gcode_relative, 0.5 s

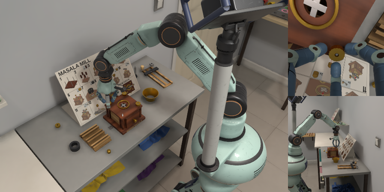R 475 268 119, 0 0 -100, 11 99 0, 32, tips 0 -24 147, 21 12 147, -20 12 146. Base. Camera -310 814 1049, 51 -52 -68, -70 -71 2

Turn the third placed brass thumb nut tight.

G91 G1 X-1.7 Y1.4 Z-0.8 A0.2 B0.0 C62.3 S31.8
